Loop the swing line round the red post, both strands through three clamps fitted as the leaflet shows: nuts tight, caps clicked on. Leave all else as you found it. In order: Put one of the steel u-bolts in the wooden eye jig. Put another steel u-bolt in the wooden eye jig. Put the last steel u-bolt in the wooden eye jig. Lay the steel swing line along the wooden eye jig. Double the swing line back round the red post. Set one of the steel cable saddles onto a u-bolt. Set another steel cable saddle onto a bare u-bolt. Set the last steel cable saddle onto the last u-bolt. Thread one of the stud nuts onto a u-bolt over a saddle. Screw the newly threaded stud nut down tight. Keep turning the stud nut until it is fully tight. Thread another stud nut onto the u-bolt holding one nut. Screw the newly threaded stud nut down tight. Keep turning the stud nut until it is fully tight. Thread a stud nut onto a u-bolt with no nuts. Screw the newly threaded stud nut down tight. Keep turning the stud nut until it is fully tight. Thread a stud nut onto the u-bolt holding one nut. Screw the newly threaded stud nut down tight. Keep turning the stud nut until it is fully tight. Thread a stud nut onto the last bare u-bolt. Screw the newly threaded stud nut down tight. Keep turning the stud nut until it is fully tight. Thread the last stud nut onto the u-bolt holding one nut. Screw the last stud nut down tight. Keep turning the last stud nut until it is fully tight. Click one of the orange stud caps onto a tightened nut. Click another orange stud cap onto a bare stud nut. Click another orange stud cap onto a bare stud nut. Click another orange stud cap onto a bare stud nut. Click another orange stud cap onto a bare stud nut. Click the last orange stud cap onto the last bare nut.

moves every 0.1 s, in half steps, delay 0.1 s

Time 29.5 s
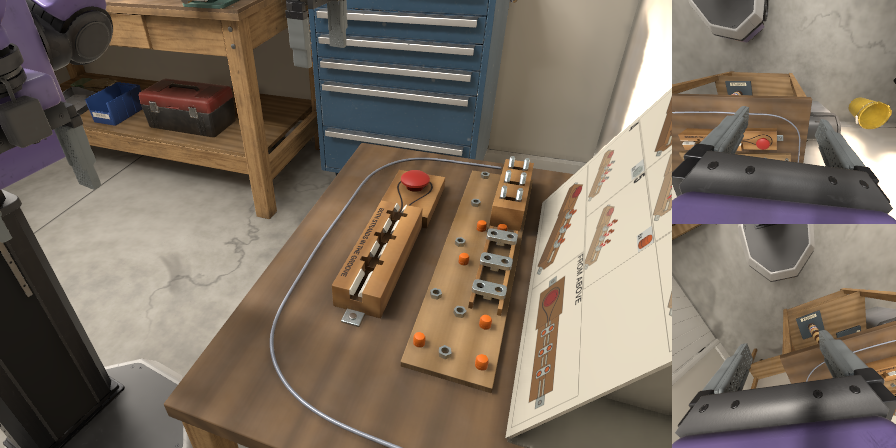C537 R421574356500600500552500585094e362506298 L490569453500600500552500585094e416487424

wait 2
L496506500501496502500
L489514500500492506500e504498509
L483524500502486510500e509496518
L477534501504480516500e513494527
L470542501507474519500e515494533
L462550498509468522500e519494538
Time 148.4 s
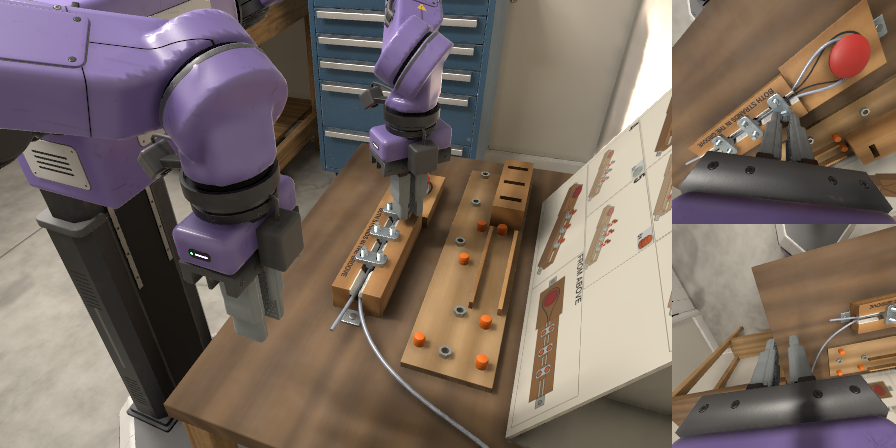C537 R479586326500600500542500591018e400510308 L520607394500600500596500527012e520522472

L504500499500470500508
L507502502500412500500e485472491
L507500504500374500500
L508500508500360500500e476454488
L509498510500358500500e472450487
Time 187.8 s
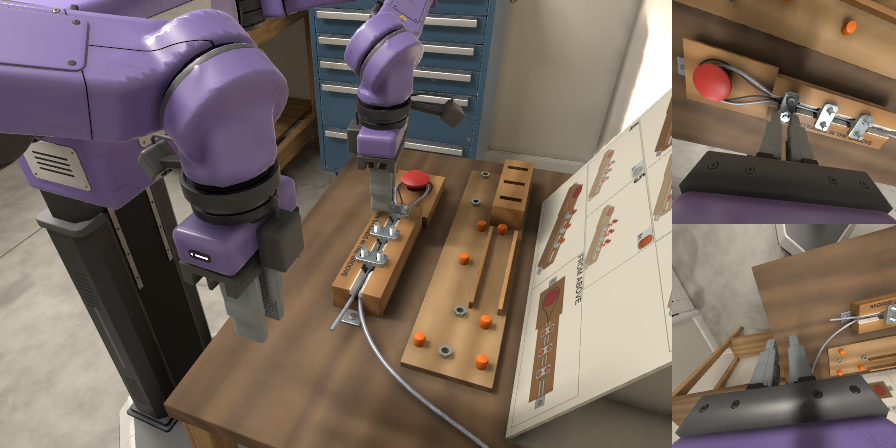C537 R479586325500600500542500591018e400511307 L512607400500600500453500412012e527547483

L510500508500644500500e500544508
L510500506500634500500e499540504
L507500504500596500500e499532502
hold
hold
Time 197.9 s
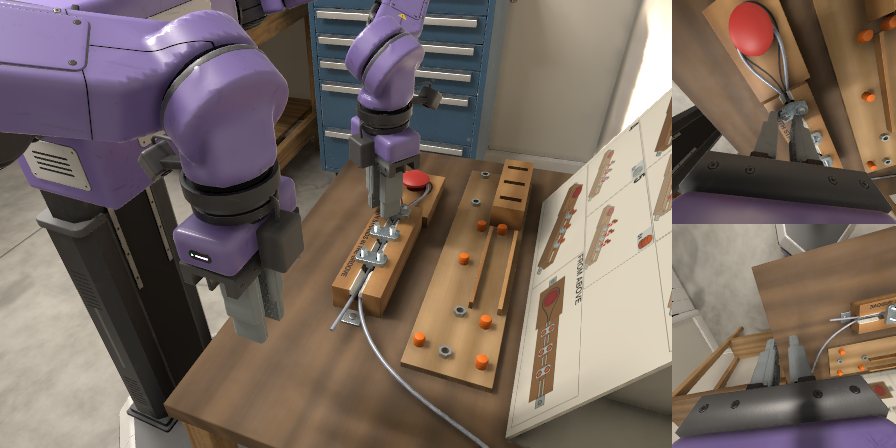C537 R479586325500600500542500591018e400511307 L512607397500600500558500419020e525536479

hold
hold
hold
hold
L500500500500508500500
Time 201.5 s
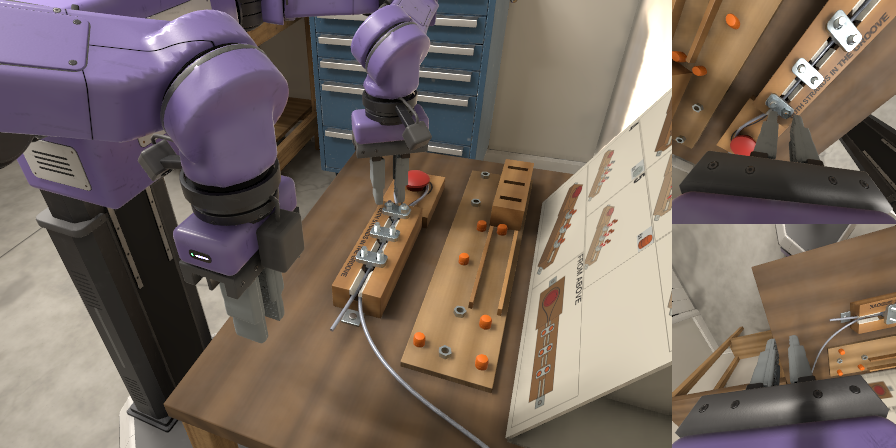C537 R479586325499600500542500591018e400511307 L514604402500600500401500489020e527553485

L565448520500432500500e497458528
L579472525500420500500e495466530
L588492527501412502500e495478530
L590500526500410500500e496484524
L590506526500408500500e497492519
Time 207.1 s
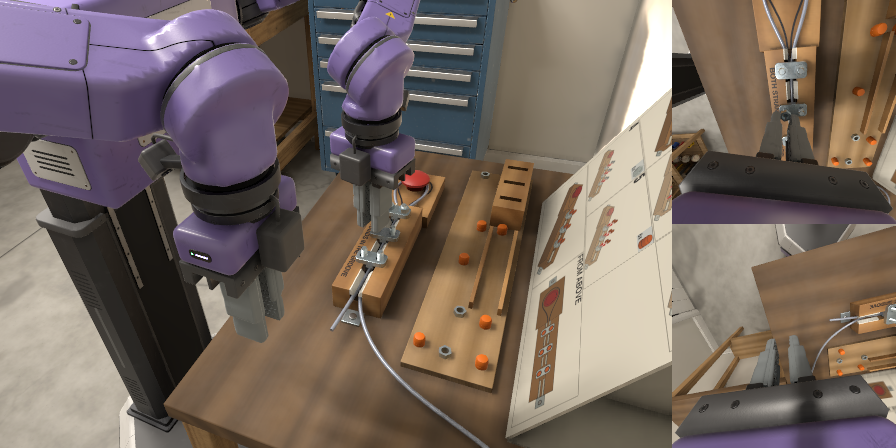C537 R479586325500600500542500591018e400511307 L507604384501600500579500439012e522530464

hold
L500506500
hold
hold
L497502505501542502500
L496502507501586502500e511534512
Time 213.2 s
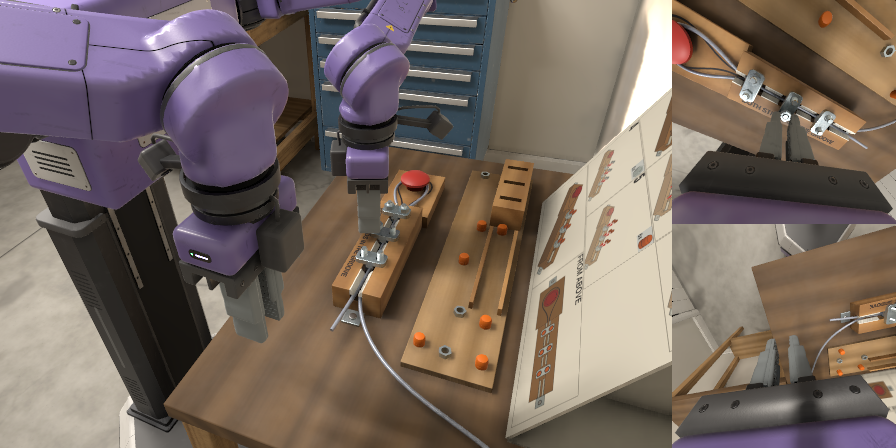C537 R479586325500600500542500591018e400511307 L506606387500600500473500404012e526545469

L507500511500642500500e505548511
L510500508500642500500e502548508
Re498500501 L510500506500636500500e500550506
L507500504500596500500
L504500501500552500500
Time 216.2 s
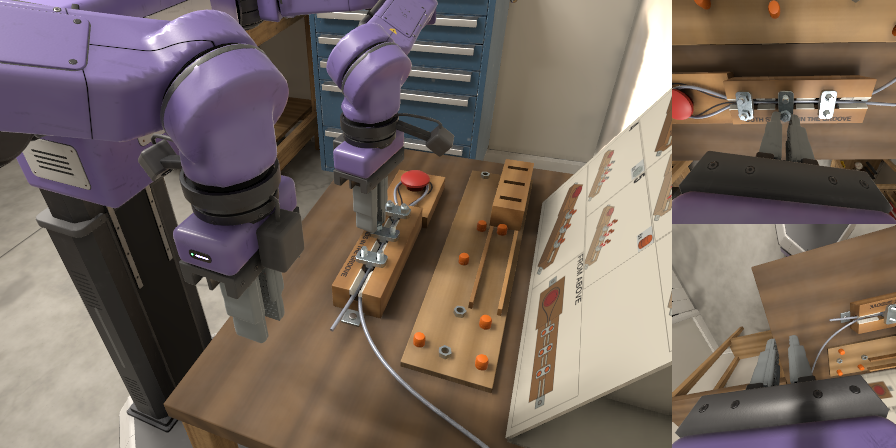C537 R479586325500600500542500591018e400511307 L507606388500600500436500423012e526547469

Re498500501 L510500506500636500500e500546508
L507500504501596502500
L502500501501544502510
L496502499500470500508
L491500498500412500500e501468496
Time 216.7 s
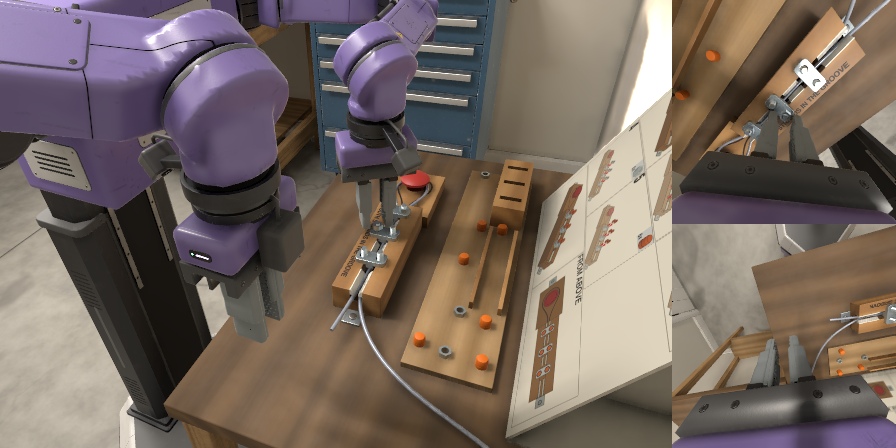C537 R479586325500600500542500591018e400511307 L508606389500600500402500480020e526555471

L490500494500374500500e500460494
L490500492500362500500e498452492
L492500492500358500500e497452488
L493500489500358500500e494450485
L497498488500356500500e492448486
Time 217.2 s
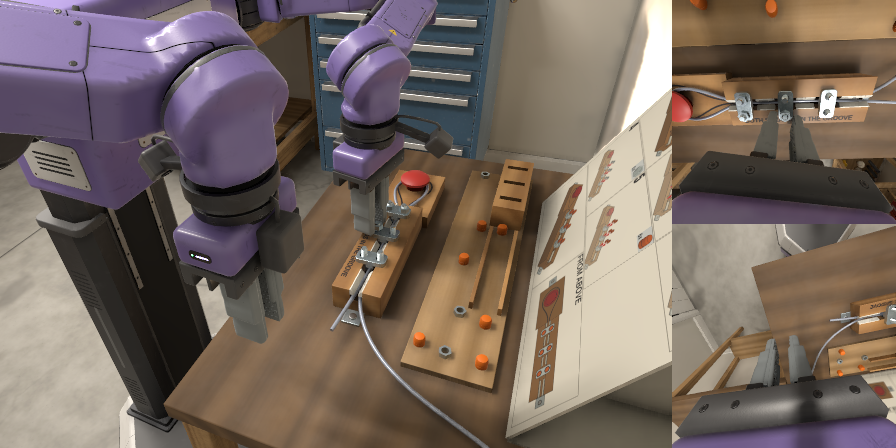C537 R479586325500600500542500591018e400511307 L506606387500600500461500408020e526545469

L499500488500356500500e490448484
L501498487500356500500e490452484
L503498489500366500500e488452485
L504498493500404500500e491466490
L501500498500456500480
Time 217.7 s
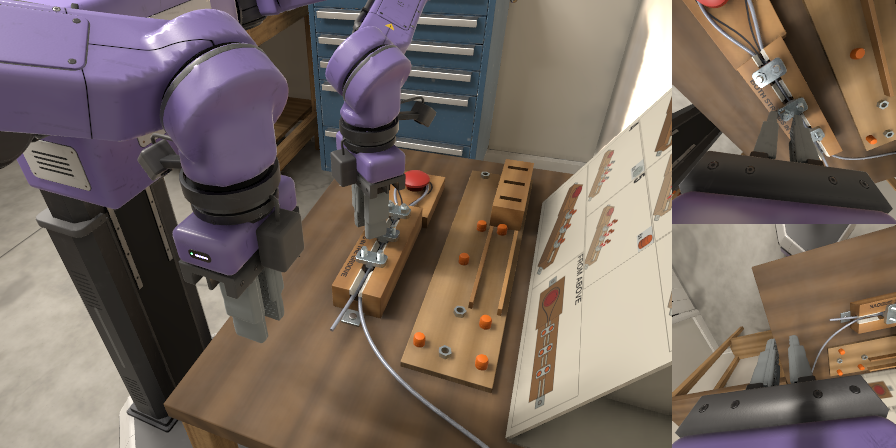C537 R479586325500600500542500591018e400511307 L507606385500600500555500417020e523535465

L499500502500530500500
L496500509500588500500e509532510
L497500511500626500500e512548515
L499500513500640500500e513556517
L502500514500642500500e511554518
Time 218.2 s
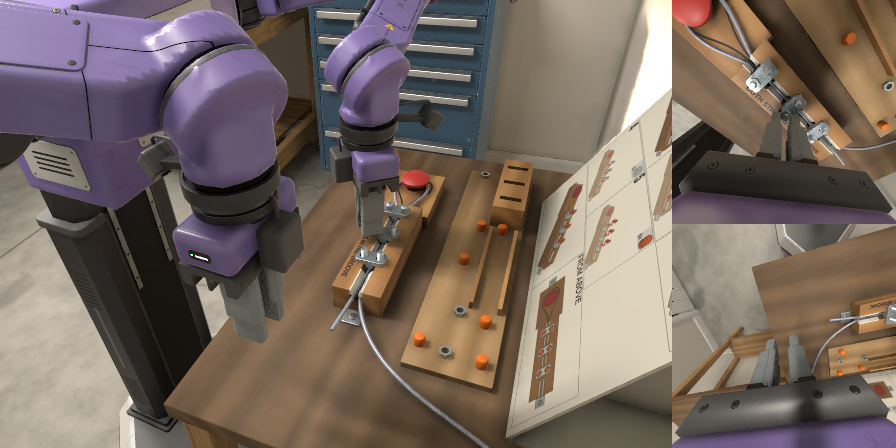C537 R479586325500600500542500591018e400511307 L506606386500600500504500400012e525541467

L504502514500642500500e508550516
L505502511500642500500e505552513
L509502510500642500500e503550512
L510502508500644500500e502548508
Re498504501 L510500506500636500500e500546506
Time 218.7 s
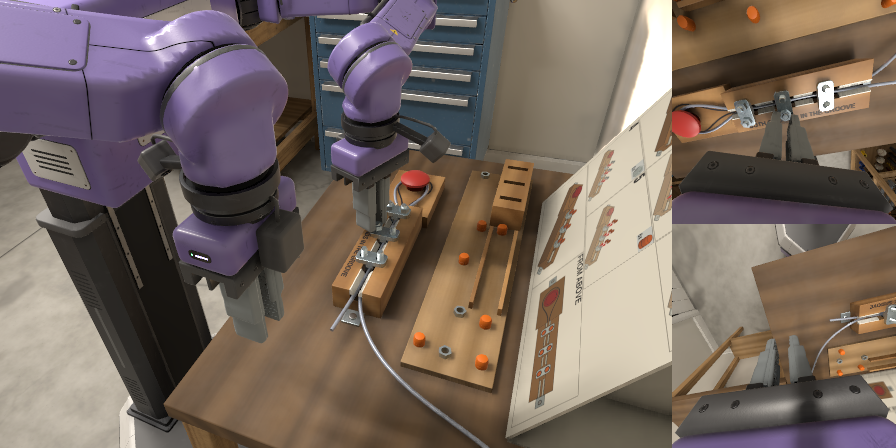C537 R479586325500600500542500591018e400511307 L507606388500600500422500438012e526549470

L507500502500596500500
L504500501500544500510
L498502499500472500508
L491500498500412500500e501468496
L488500495500374500500e500460492
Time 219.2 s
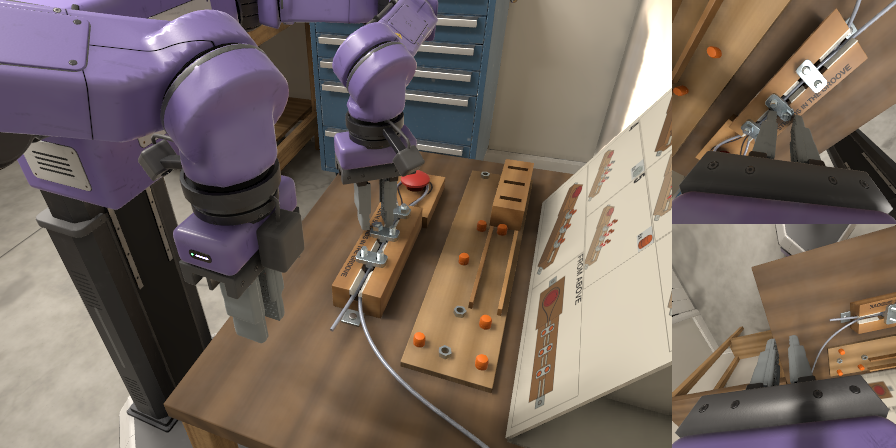C537 R479586325500600500542500591018e400511307 L508607389500600500403500474022e526555471

L490498492500360500500e498452492
L491498490500358500500e496452486
L493500489500358500500e494450485
L497498488500358500500e492446486
L499500488500356500500e490448486
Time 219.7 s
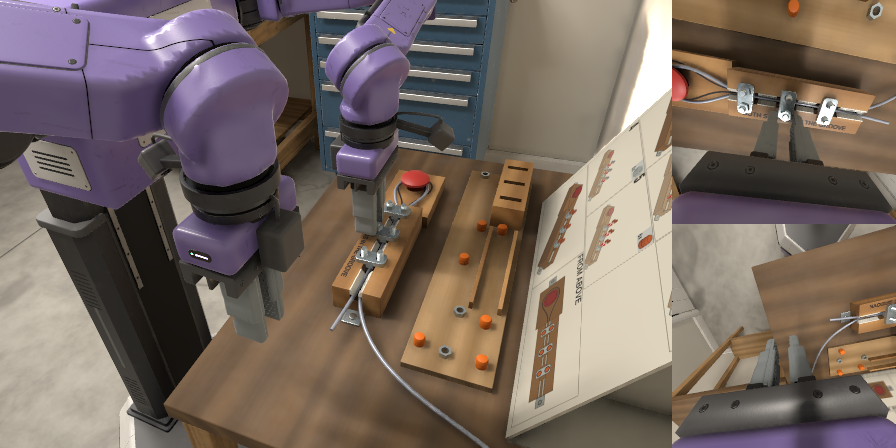C537 R479586325500600500542500591018e400511307 L506606387500600500471500404020e526545469

L501498489500356500500e490452484
L503500489500364500500e488452485
L504500493500404500500e491466490
hold
L502498499500484500500
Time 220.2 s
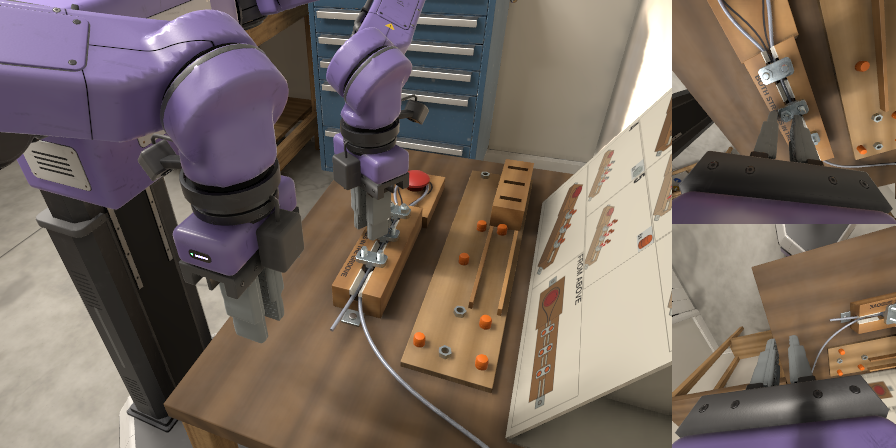C537 R479586325500600500542500591018e400511307 L507607385500600500560500420020e523534465

L500500500500496500500
hold
hold
hold
L497500505500548500480
L496500509500594500500e510532514
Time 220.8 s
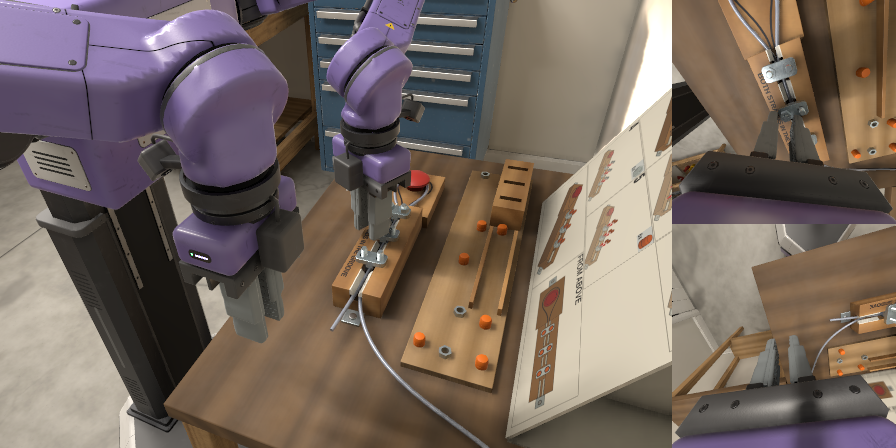C537 R479586325500600500542500591018e400511307 L507607385500600500561500421020e523534465

L497500513500630500500e513548517
L499500513500640500500e513556517
L502500514500642500500e511554518
L504500514500642500500e508554514
L505500511500642500500e506550515
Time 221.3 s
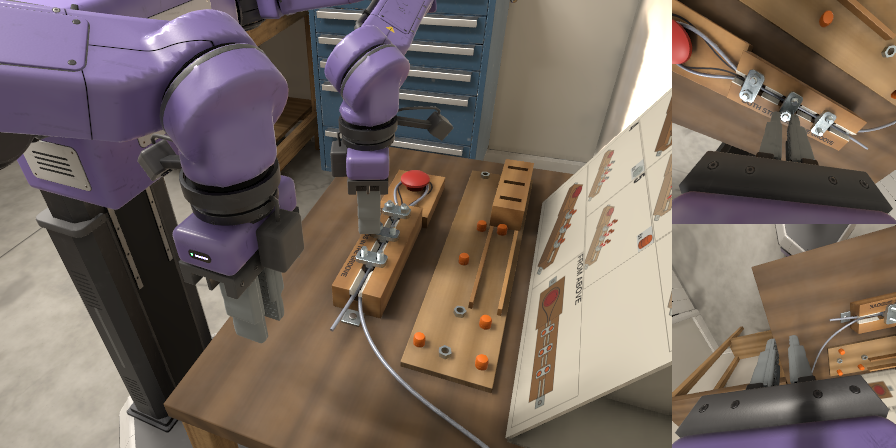C537 R479586325500600500542500591018e400511307 L506607387500600500473500404012e526545469

L507500511500642500500e505548511
L510500508500644500500e502546508
Re498500501 L510500506500636500500e500548506
L507500504500596500500
L502500501500544500510
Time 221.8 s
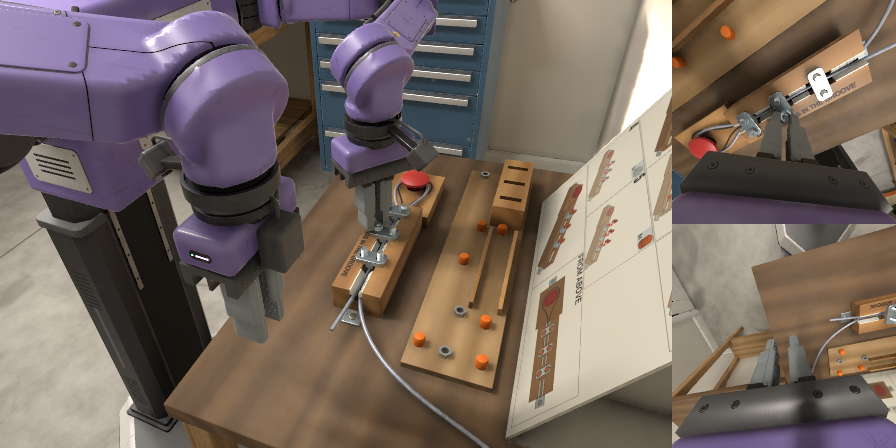C537 R479586325500600500542500591018e400511307 L508606389500600500404500473012e526555471

L496502499500470500508
L491500496500412500500e500468492
L490500494500374500500e500458492
L490500492500362500500e498452492
L492500492500358500500e496452486
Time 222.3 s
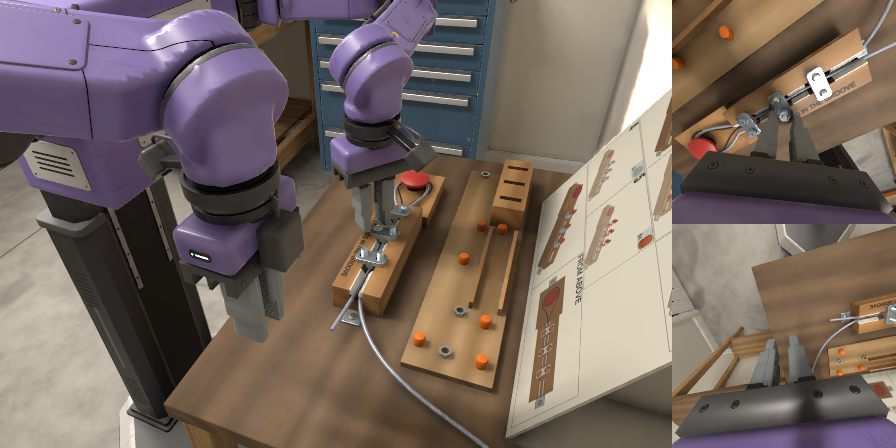C537 R479586325500600500542500591018e400511307 L507607388500600500421500439020e526549470

L493500489500358500500e495450487
L497496488500356500500e492446486
L499500488500356500500e490448486
L501498487500356500500e490452484
L503498489500366500500e488452487
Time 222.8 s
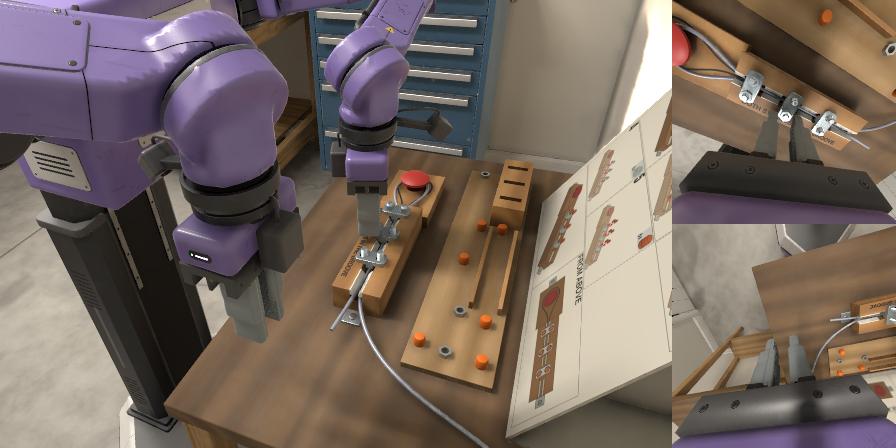C537 R479586325499600500542500591018e400511307 L506607386500600500502500400020e525541467

L504498493500404500500e491466490
L501500498500456500480
L499500502500530500500
L498500509500588500500e509532512
L497500511500626500500e513548517
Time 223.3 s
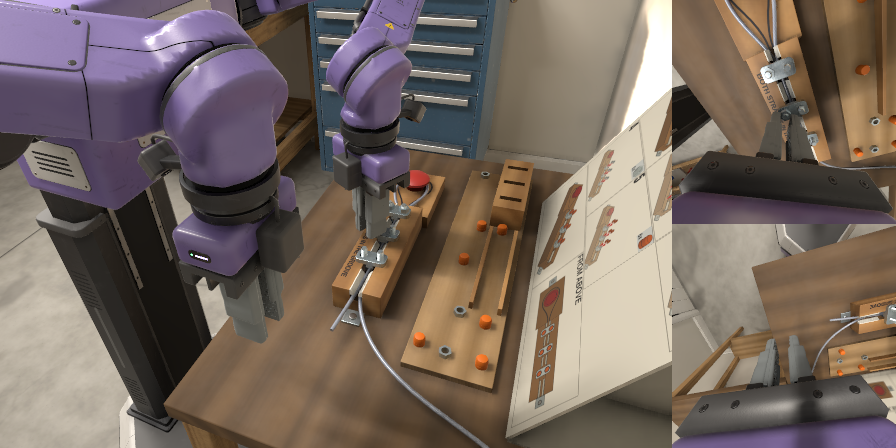C537 R479586325500600500542500591018e400511307 L507607385500600500550500414012e524536466

L499502513500640500500e513556519
L502502514500642500500e511554518
L504502514500642500500e508554514
L505502511500642500500e505552513
L509502510500644500500e503550512
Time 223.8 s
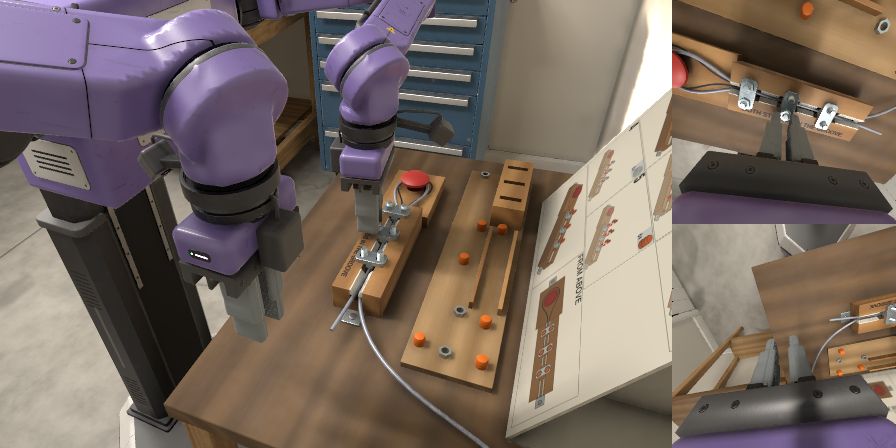C537 R479586325500600500542500591018e400511307 L506607387500600500463500407012e526545469

L510502508501644502500e501552510
Re498502501 L510502506500636500500e500546506
L507502502500596500500e499534504
L502502501500544500510
L498500499500470500508
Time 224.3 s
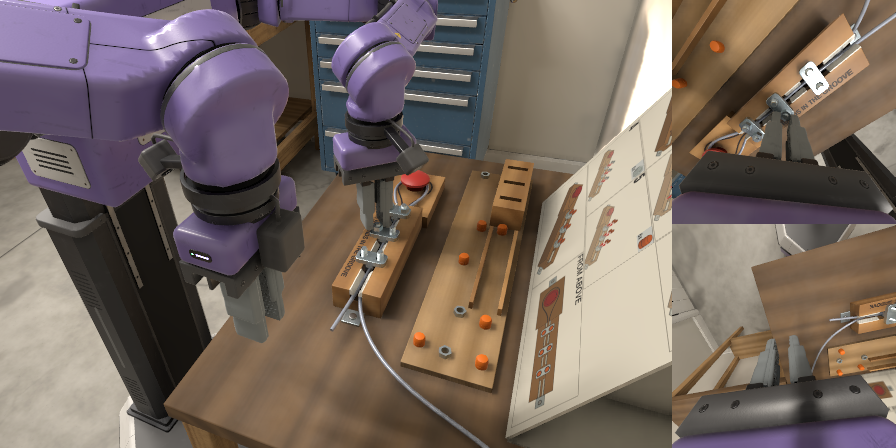C537 R479586325499600500542500591018e400511307 L508607389500600500402500479012e526555471

L493500498501412502500e500468494
L490498494500374500500
L490500492500360500500e497452488
Re498502501 L492500492500358500500e498452486
L493500489500358500500e494452485
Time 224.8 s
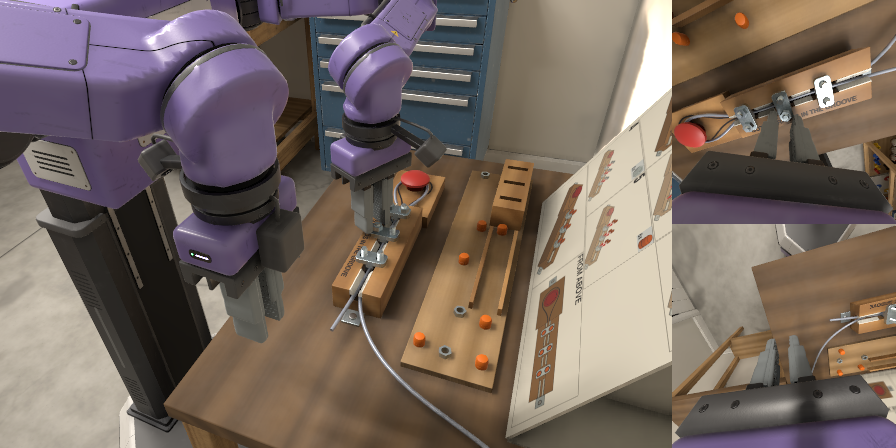C537 R479586325500600500542500591018e400512308 L507607388500600500435500424020e526547469

L497498488500358500500e494452485
L499500488500356500500e492452484
L501500487500356500500e490452484
L503500489500364500500e488452485
L504498493500404500500
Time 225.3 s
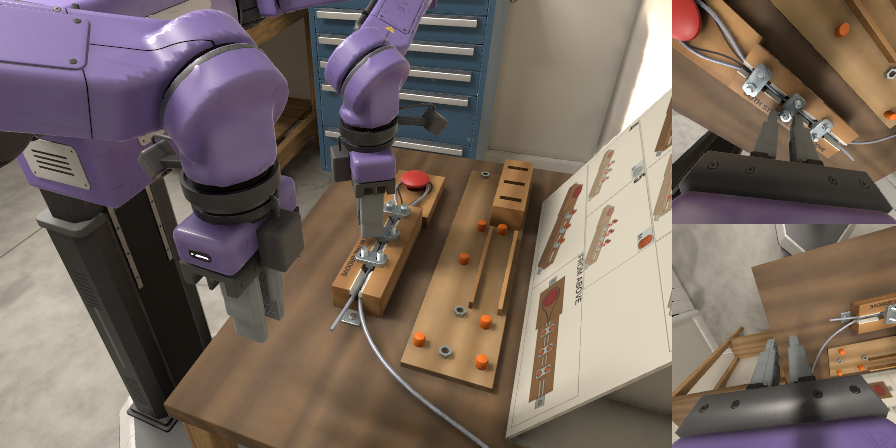C537 R479586325499600500542500591018e400511307 L506607386500600500523500403020e525539466

L501498498500456500480
L499498502500530500500
L496500509500588500500e509534512
L497500511500626500500e513548517
L497500513500640500500e513556517
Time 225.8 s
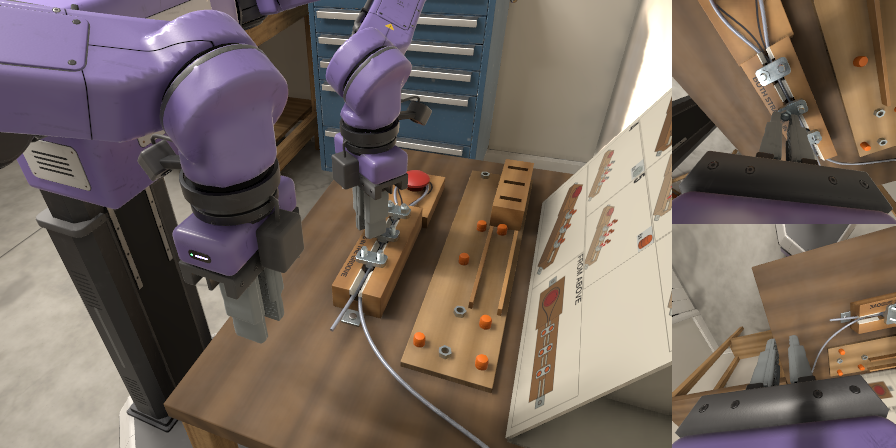C537 R479586325500600500542500591018e400511307 L507607385500600500543500410012e524536466

L502500514500642500500e511554518
L504500514500642500500e506550517
Re498504501 L505502511500642500500e506550515
L507502511500644500500e505548511
L510500508500644500500e502546508
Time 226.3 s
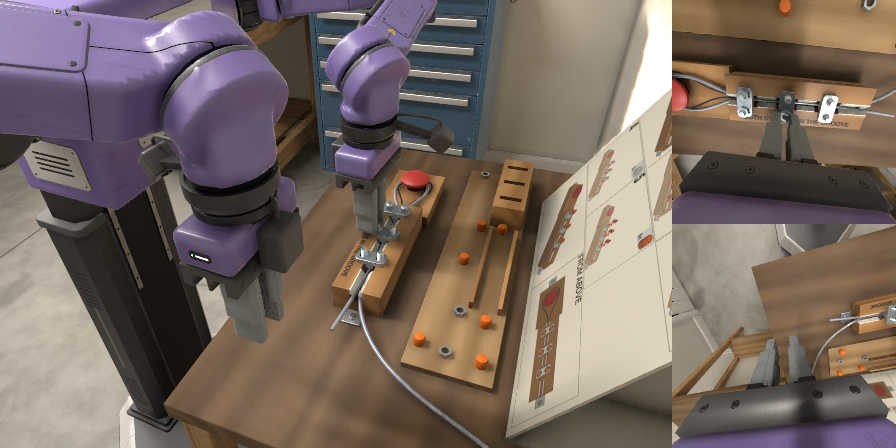C537 R479586325500600500542500591018e400511307 L507607388500600500436500423012e526550470

Re499498498 L510500508500636500500e500548506
L507500504500596500500
hold
hold
L500500500500504500500
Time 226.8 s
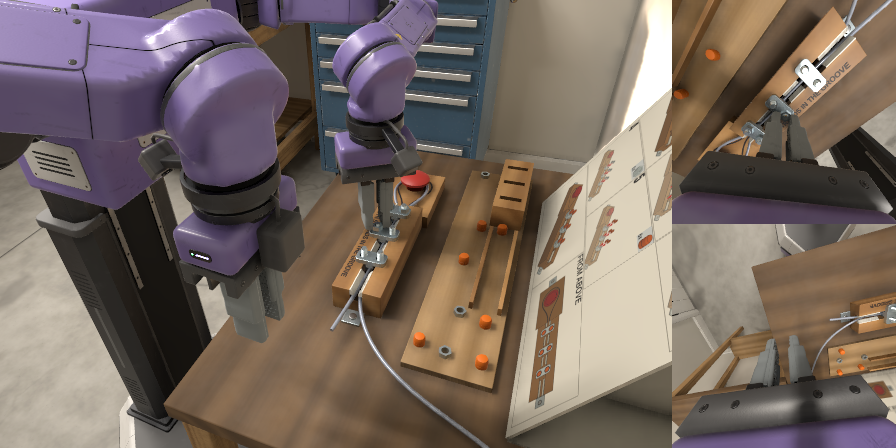C537 R479586325500600500542500591018e400511307 L509607389500600500401500485012e526556471

hold
hold
hold
L496500499500454500510
L491500498500406500508e500466494
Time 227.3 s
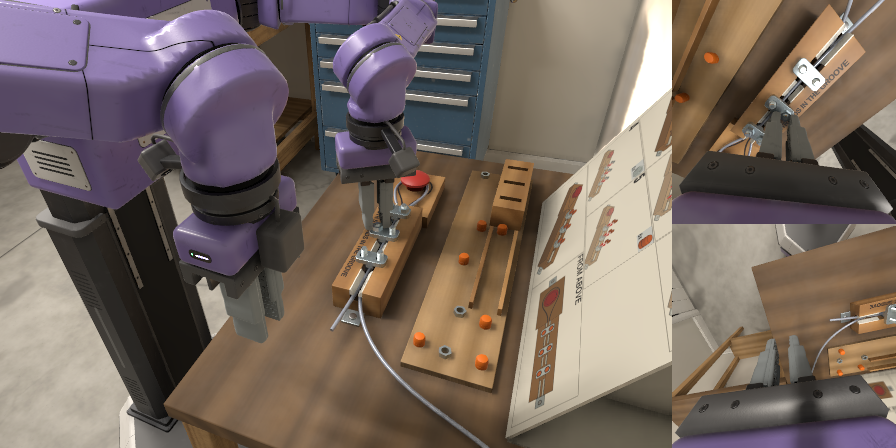C537 R479586325500600500542500591018e400511307 L509607389500600500401500486012e526556471

L488500495500370500500e498454494
L490498492500360500500e497452488
Re498502501 L491498490500358500500e496452486
L493498489500356500500e494450485
L497498488500356500500e494450485
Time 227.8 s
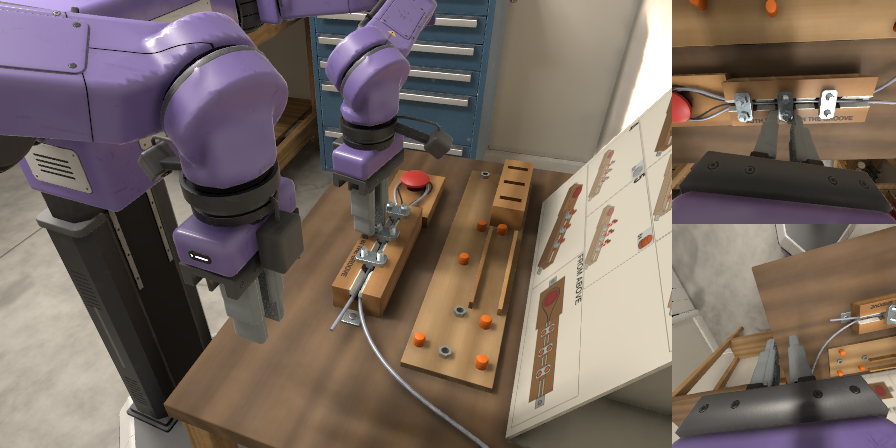C537 R479586325500600500542500591018e400512307 L506607387500600500461500408020e526545469

L499500490500358500500e492452486
L501500489500358500500e490450484
L503500489500366500500e488452485
L504500491498402501500
L501500496498456501480
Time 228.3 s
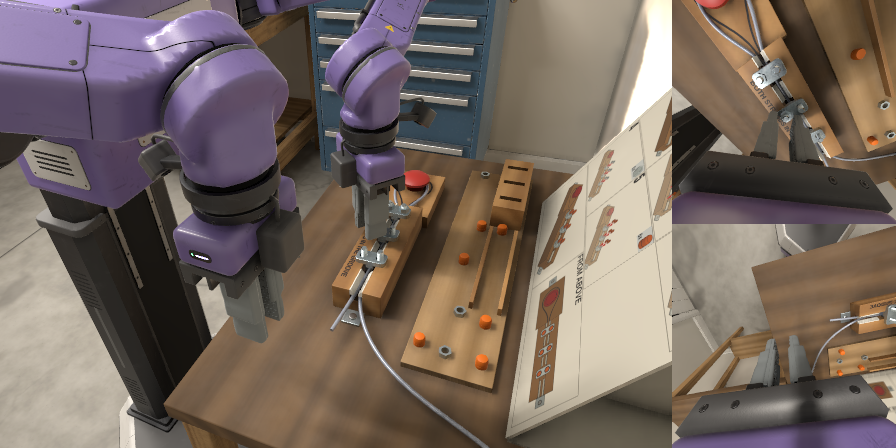C537 R479586325499600500542500591018e400511307 L507607385500600500550500413020e524537466

L499500502500530500500
L498500509500588500500e509532510
L497500513500626500500e512550515
L499500513500638500500e513556517
L502500514500642500500e509550518
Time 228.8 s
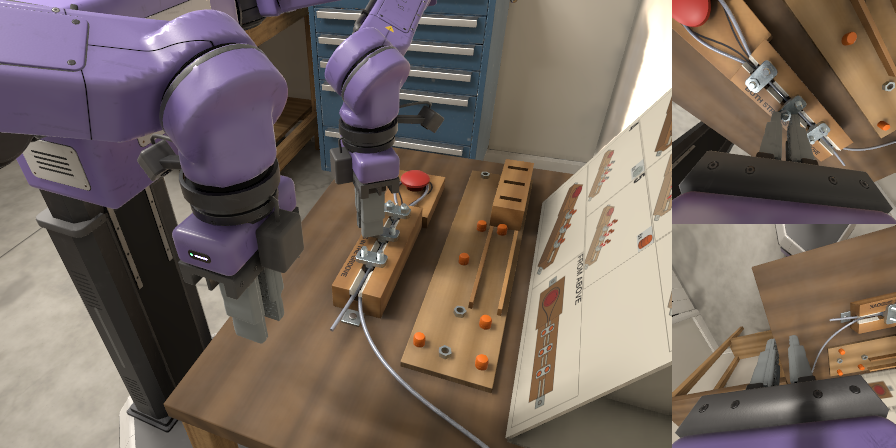C537 R479586325500600500542500591018e400511307 L506607386500600500504500400012e525541467

L504500514500642500500e506546517
Re498502501 L505500511500644500500e505550513
L507500511502644499500e504552514
L510500508500644500500e502550506
L510502506500634500500e500548508
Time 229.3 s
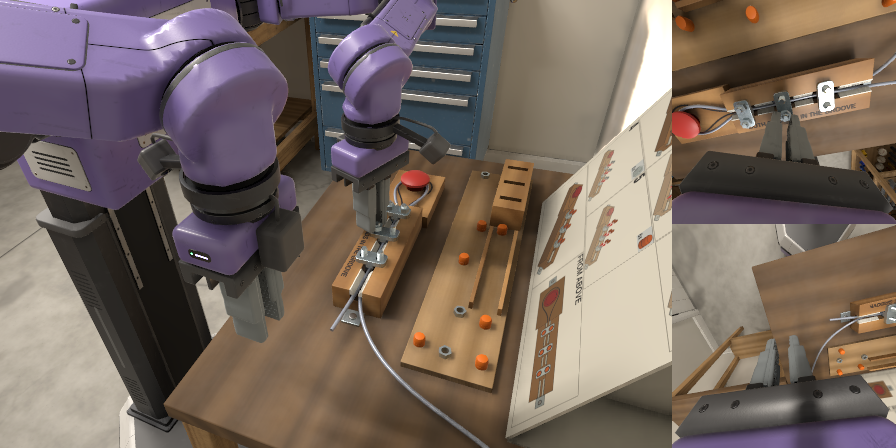C537 R479586325500600500542500591018e400511307 L507607388500600500421500438012e526550470

L507500504500596500500
L502500501500544500510
L496500499500472500508
L491500498500412500500e501470496
L490498494500374500500e500460492
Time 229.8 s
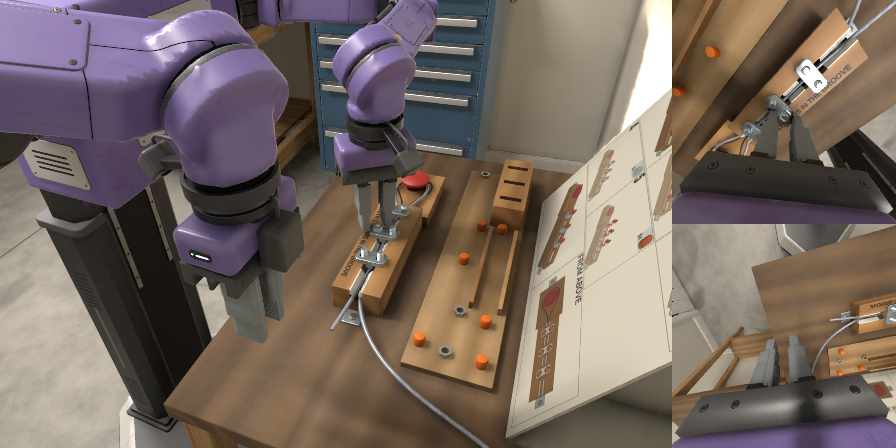C537 R479586325500600500542500591018e400511307 L508607389500600500406500466020e526553471

L490500492500360500500e498452492
Re498500501 L491500490500358500500e496450486
L493500489500356500500e494448485
L497496488500356500500e494452485
L499500490500356500500e492452486
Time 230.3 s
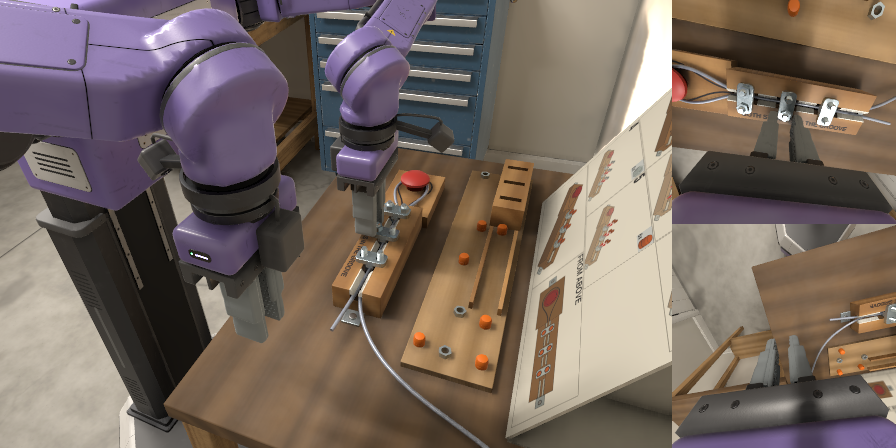C537 R479586325500600500542500591018e400511307 L506607387500600500482500402020e525543468

L501500489500358500500e490452484
L503500489500366500500e488452485
L504498491500404500500
L501498496500456500480
L499500502500530500500
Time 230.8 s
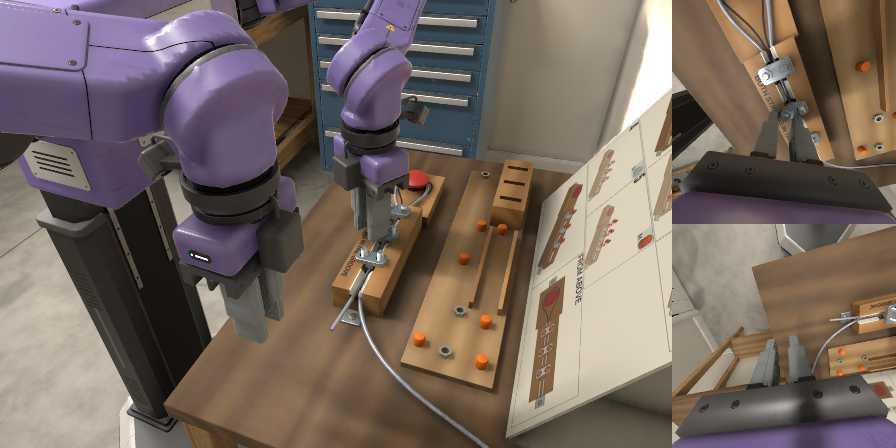C537 R479586325500600500542500591018e400511307 L507607385500600500558500419020e524536465

L498500509500588500500e509534512
L497500513500626500500e513548517
L499500513500640500500e513556519
L502502514500642500500e509550518
Re498502501 L504502514500642500500e508550516
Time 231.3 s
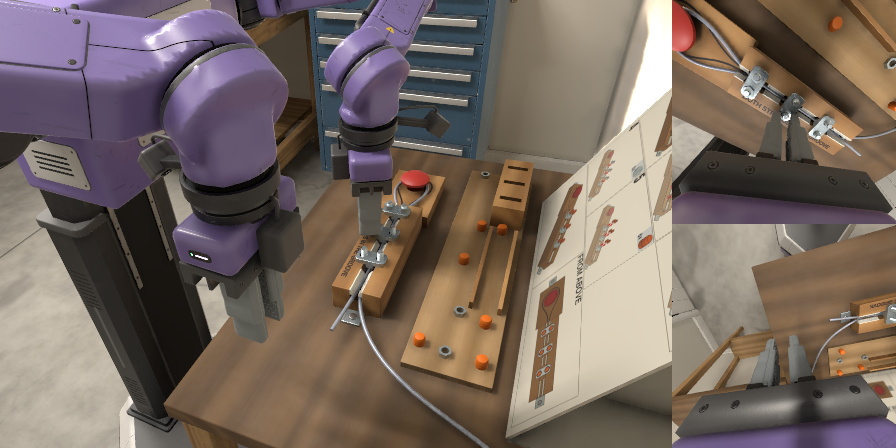C537 R479586325500600500542500591018e400511307 L506607386500600500493500400012e525541467

L505502511500642500500e505552513
L507502511500642500500e505548513
L510502508500644500500e501550510
Re499502498 L510502506500636500500e500548508
L507502502500596500500e499536502
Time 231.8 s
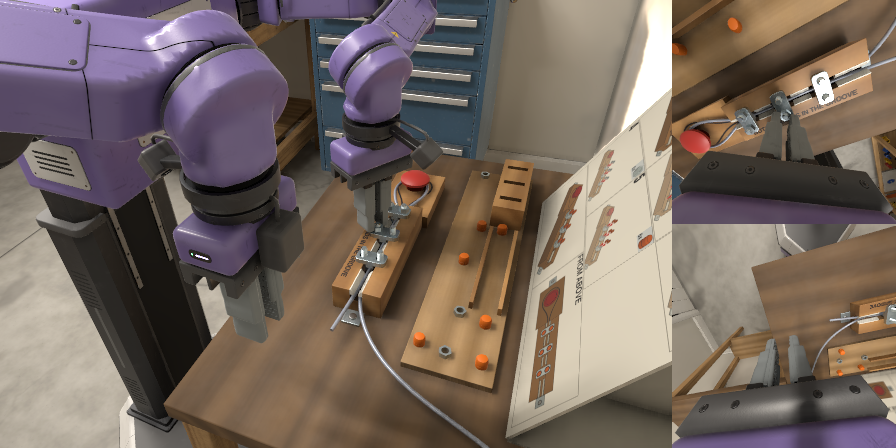C537 R479586325500600500542500591018e400510307 L508607389500600500406500465012e526554471

L502502501500544500510
L498500499500472500508
L493500498500412500500e501468498
L491498496500374500500
L490500492501360502500e498456486
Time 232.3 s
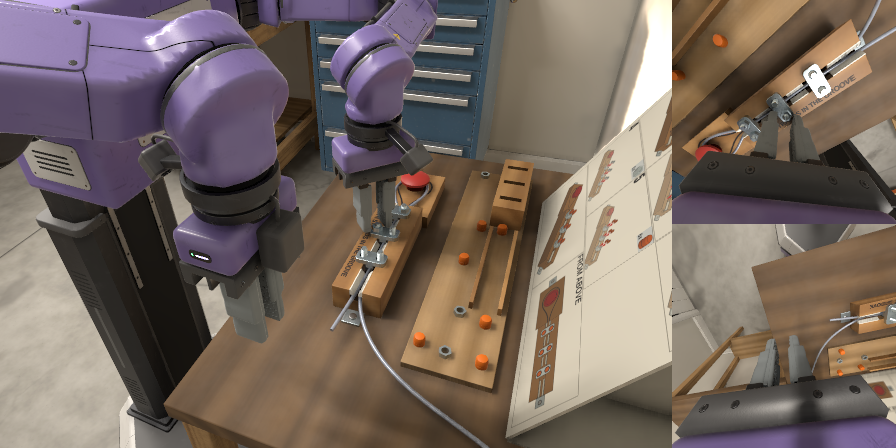C537 R479586325500600500542500591018e400511307 L508607389500600500410500457020e526554471

Re498500501 L491498490500358500500e496452486
L493500489500358500500e494450485
L495500489500358500500e492448486
L499498488500356500500e492452484
L501498487500356500500e490452484
